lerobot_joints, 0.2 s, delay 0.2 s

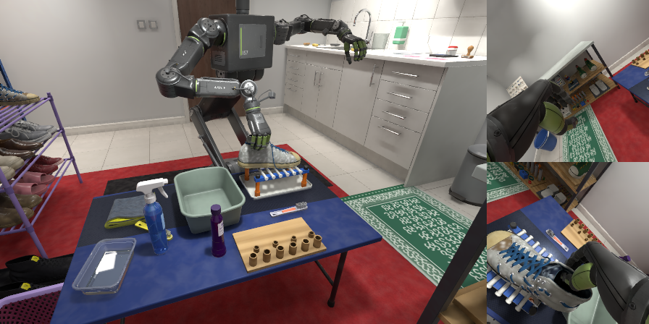R joints 38 53 -63 114 32 -74 69, 432 -218 220, -18 6 -98, 97 -15 -19, 0, tips 15 39 124, 21 53 125, 3 51 125, -12 48 120, -28 50 110. L joints 73 114 -74 122 119 -29 -27, 394 413 500, 36 -14 -92, -85 35 -39, 30, tips 15 -24 124, 21 -69 126, 4 -70 125, -13 -71 121, -27 -72 110. Torso joints 308. Base. Camera 1112 -828 631, -70 54 -47, 61 79 0
{"right_j1.pos": 38.1, "right_j2.pos": 52.5, "right_j3.pos": -63.5, "right_j4.pos": 114.5, "right_j5.pos": 32.1, "right_j6.pos": -74.5, "right_j7.pos": 69.3, "right_grip.pos": 0, "right_thumb_x.pos": 15.0, "right_thumb_y.pos": 38.6, "right_thumb_z.pos": 124.0, "right_index_x.pos": 20.5, "right_index_y.pos": 53.2, "right_index_z.pos": 124.8, "right_middle_x.pos": 3.4, "right_middle_y.pos": 51.3, "right_middle_z.pos": 125.1, "right_ring_x.pos": -11.8, "right_ring_y.pos": 47.7, "right_ring_z.pos": 120.3, "right_little_x.pos": -28.1, "right_little_y.pos": 50.0, "right_little_z.pos": 109.5, "left_j1.pos": 72.8, "left_j2.pos": 113.9, "left_j3.pos": -73.9, "left_j4.pos": 122.4, "left_j5.pos": 118.7, "left_j6.pos": -28.6, "left_j7.pos": -27.2, "left_grip.pos": 32, "left_thumb_x.pos": 15.3, "left_thumb_y.pos": -24.4, "left_thumb_z.pos": 124.2, "left_index_x.pos": 21.0, "left_index_y.pos": -69.5, "left_index_z.pos": 125.6, "left_middle_x.pos": 4.0, "left_middle_y.pos": -70.1, "left_middle_z.pos": 125.5, "left_ring_x.pos": -12.6, "left_ring_y.pos": -70.7, "left_ring_z.pos": 121.3, "left_little_x.pos": -27.3, "left_little_y.pos": -72.3, "left_little_z.pos": 109.5, "t1.pos": 307.9, "forward.pos": 0.0, "left.pos": 0.0, "turn_left.pos": 0.0}

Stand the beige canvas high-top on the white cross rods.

{"right_j1.pos": 38.3, "right_j2.pos": 52.2, "right_j3.pos": -63.6, "right_j4.pos": 114.3, "right_j5.pos": 32.3, "right_j6.pos": -75.0, "right_j7.pos": 69.0, "right_grip.pos": 0, "right_thumb_x.pos": 17.8, "right_thumb_y.pos": 67.2, "right_thumb_z.pos": 110.2, "right_index_x.pos": 19.6, "right_index_y.pos": 39.0, "right_index_z.pos": 118.5, "right_middle_x.pos": 4.4, "right_middle_y.pos": 43.5, "right_middle_z.pos": 120.6, "right_ring_x.pos": -11.6, "right_ring_y.pos": 46.6, "right_ring_z.pos": 119.8, "right_little_x.pos": -28.0, "right_little_y.pos": 50.0, "right_little_z.pos": 109.5, "left_j1.pos": 72.8, "left_j2.pos": 113.9, "left_j3.pos": -73.9, "left_j4.pos": 122.4, "left_j5.pos": 118.7, "left_j6.pos": -28.6, "left_j7.pos": -27.2, "left_grip.pos": 32, "left_thumb_x.pos": 15.4, "left_thumb_y.pos": -24.2, "left_thumb_z.pos": 124.3, "left_index_x.pos": 21.0, "left_index_y.pos": -69.7, "left_index_z.pos": 125.6, "left_middle_x.pos": 4.0, "left_middle_y.pos": -70.2, "left_middle_z.pos": 125.5, "left_ring_x.pos": -12.6, "left_ring_y.pos": -70.8, "left_ring_z.pos": 121.3, "left_little_x.pos": -27.4, "left_little_y.pos": -72.4, "left_little_z.pos": 109.5, "t1.pos": 307.9, "forward.pos": 0.1, "left.pos": -0.1, "turn_left.pos": 0.0}
